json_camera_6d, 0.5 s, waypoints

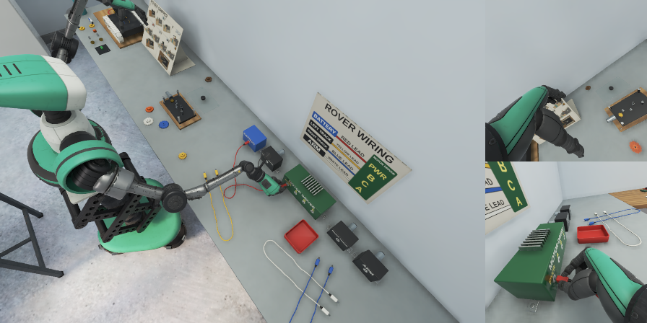R 192 116 1174, 62 11 78, 44 78 -45, 0, tips 15 35 124, 16 56 126, 7 44 63, -10 43 56, -22 41 51. L -500 -622 1137, -3 51 86, -80 50 -32, 96, tips 15 12 123, 21 -106 124, 4 -106 125, -13 -107 122, -28 -104 102. Base. Camera 1911, 3 -51 -86
{"right": {"position": [0.192, 0.116, 1.174], "rotation": [0.656, -0.620, -0.430, 0.437, 0.776, -0.454], "gripper": 0.000, "thumb": [0.015, 0.035, 0.124], "index": [0.016, 0.056, 0.126], "middle": [0.007, 0.044, 0.063], "ring": [-0.010, 0.043, 0.056], "little": [-0.022, 0.041, 0.051]}, "left": {"position": [-0.500, -0.622, 1.137], "rotation": [0.596, 0.699, -0.396, -0.803, 0.501, -0.324], "gripper": 0.096, "thumb": [0.015, 0.012, 0.123], "index": [0.021, -0.106, 0.124], "middle": [0.004, -0.106, 0.125], "ring": [-0.013, -0.107, 0.122], "little": [-0.028, -0.104, 0.102]}, "base": [0.000, 0.000, 0.000]}

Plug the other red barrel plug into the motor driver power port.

{"right": {"position": [0.198, 0.107, 1.179], "rotation": [0.648, -0.635, -0.422, 0.467, 0.768, -0.439], "gripper": 0.000, "thumb": [0.020, 0.070, 0.106], "index": [0.024, 0.019, 0.104], "middle": [0.007, 0.044, 0.063], "ring": [-0.010, 0.043, 0.056], "little": [-0.022, 0.041, 0.051]}, "left": {"position": [-0.498, -0.622, 1.139], "rotation": [0.596, 0.699, -0.395, -0.803, 0.500, -0.326], "gripper": 0.096, "thumb": [0.015, 0.012, 0.123], "index": [0.021, -0.106, 0.124], "middle": [0.004, -0.106, 0.125], "ring": [-0.013, -0.107, 0.122], "little": [-0.028, -0.104, 0.102]}, "base": [0.000, 0.000, 0.000]}
